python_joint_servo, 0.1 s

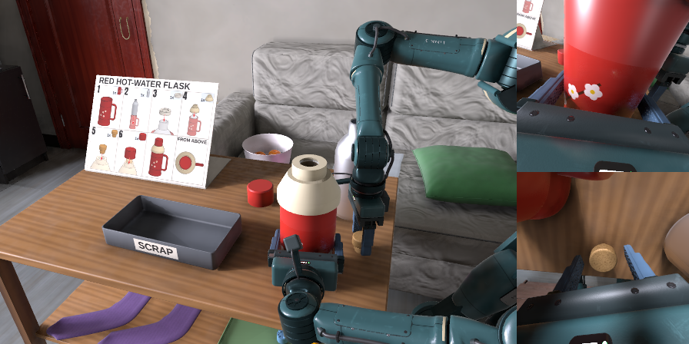R joints 99 26 -123 108 -91 60 -99, 396 -96 33, 0 0 -100, -1 -100 0, 67. L joints 51 14 -55 47 137 -75 79, 524 -31 90, -18 -98 -6, -98 18 -1, 105. Torso joints 342. Base. Camera 620 603 596, -1 -88 -48, -100 3 -4
right.servo_j([1.728, 0.447, -2.145, 1.890, -1.587, 1.051, -1.728])
right.gripper.move(0.067)
left.servo_j([0.882, 0.238, -0.964, 0.823, 2.386, -1.301, 1.384])
left.gripper.move(0.105)
torso.move(0.342)
base.move(0.000, 0.000, 0.000)

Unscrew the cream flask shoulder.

right.servo_j([1.732, 0.452, -2.144, 1.893, -1.584, 1.053, -1.732])
left.gripper.move(0.095)
